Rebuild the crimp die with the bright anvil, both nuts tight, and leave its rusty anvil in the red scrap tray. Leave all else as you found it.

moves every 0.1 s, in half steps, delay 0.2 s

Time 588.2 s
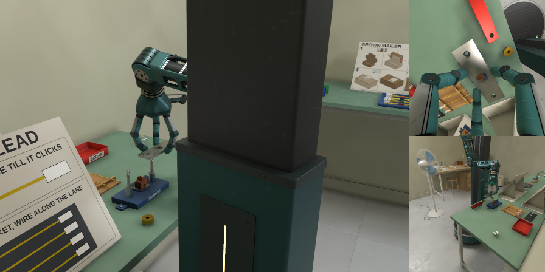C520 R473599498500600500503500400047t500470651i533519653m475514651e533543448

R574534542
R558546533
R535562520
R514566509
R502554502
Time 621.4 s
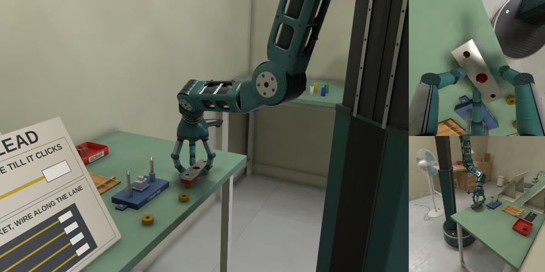C520 R493620510500600500505500400050t500468651i532518653m472516652e540544448

Rm508496498
R500496500t500506499i487492496m508496498
R500482500i487492496m507497498
R498464498i487492496m507497498
R486440491i487491496m507498498
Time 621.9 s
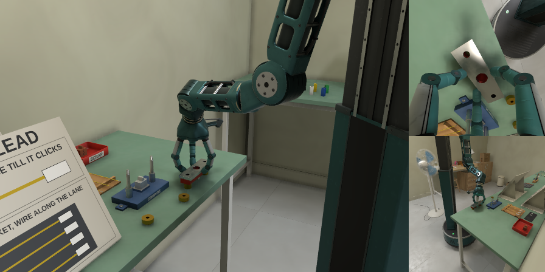C520 R493619510500600500505500400048t500470652i532518653m474515652e540544448

R469422482i487491496m507498498
R446424469i487491496m507498498
R426438456i486491496m507498498
R413454448i486491495m507499498
R411466446i486491495m507499498
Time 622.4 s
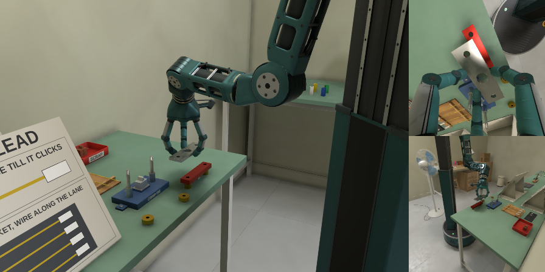C520 R482602503500600501505501400048t500471652i532519653m474515652e537544447

R411474446i486491495m507499498
R415478448498502500500i486491495m507499498
R432492457i486491495m507500498
R450510468i486491495m507500498
R471524483i486491495m507500498
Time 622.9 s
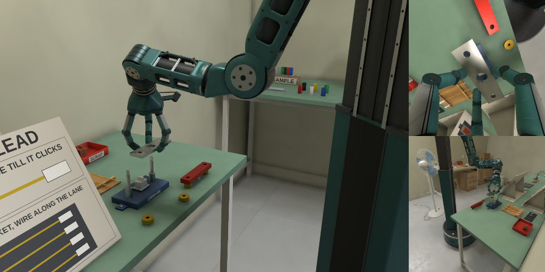C520 R460596490500600500504500400048t500471652i532519653m474515652e522539447

R488528493i486491495m507500498
R498518498i486491495m507500498
Ri486490495m507501498
Ri486490495m506501498
Ri486490495m507501498
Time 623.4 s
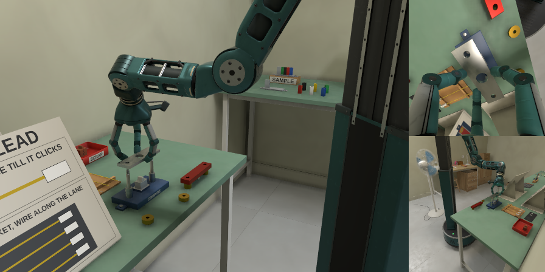C520 R456602487500600500504500400048t500471652i532519653m474515652e518538447

Ri486490495m507501498
Ri486490495m507501499
Ri486490495m507502499e502514500
Ri487490495m507502499e502522498
Ri487490495m507502499
Ri487490495m507502499
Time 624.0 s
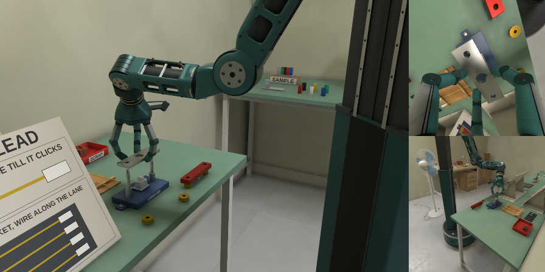C520 R456602487500600500504500400048t500471652i532519653m474515652e519540447

Ri487490495m507502498
Ri487490495m507502498
Ri487490495m507502498
Ri487490495m507502499
R500500500i487490495m507502499
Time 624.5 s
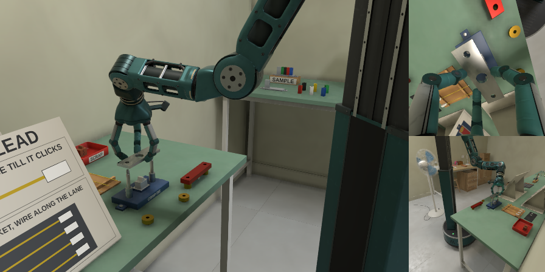C520 R456601487500600500504500400048t500471652i532519653m474515652e519540447

R502508498502500498500i487490495m507502499
R502516498502500496500i487490495m507502499
R500526498i487490495m507502498
R500532500i487490495m507502498
R500534500i487489495m507502498
R500534502i487489495m507502499
